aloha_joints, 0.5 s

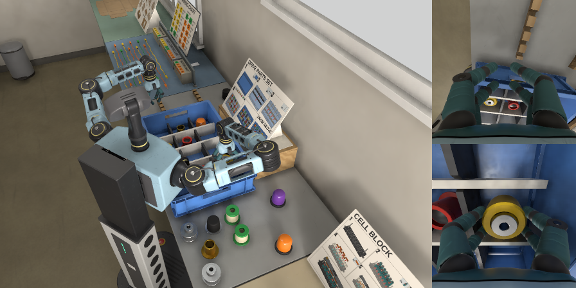R joints 108 48 -114 118 96 -75 102, 410 -164 75, 0 0 -100, 81 -58 0, 56, tips 19 -36 131, 19 36 131, -19 36 131, -19 -35 131. L joints 111 60 -102 88 -80 96 2, 507 344 189, 0 0 -100, 90 -43 0, 19, tips 19 17 131, 19 -18 131, -19 -17 131, -19 18 131. Torso joints 631. Base. Camera -534 -709 1241, 61 39 -69, 52 -85 -1
[1.936, 1.041, -1.780, 1.531, -1.393, 1.683, 0.039, 0.17, 0.019, 0.017, 0.131, 0.019, -0.018, 0.131, -0.019, -0.017, 0.131, -0.019, 0.018, 0.131, 1.886, 0.842, -1.991, 2.066, 1.672, -1.316, 1.786, 0.50, 0.019, -0.036, 0.131, 0.019, 0.036, 0.131, -0.019, 0.036, 0.131, -0.019, -0.035, 0.131, 0.631, 0.000, 0.000, 0.000]

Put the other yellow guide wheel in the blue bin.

[1.937, 1.042, -1.780, 1.533, -1.393, 1.684, 0.040, 0.17, 0.019, 0.017, 0.131, 0.019, -0.018, 0.131, -0.019, -0.017, 0.131, -0.019, 0.018, 0.131, 1.847, 0.827, -2.033, 2.057, 1.616, -1.257, 1.800, 0.37, 0.018, -0.016, 0.127, 0.021, 0.003, 0.122, -0.017, 0.004, 0.122, -0.017, -0.005, 0.123, 0.631, 0.000, 0.000, 0.000]
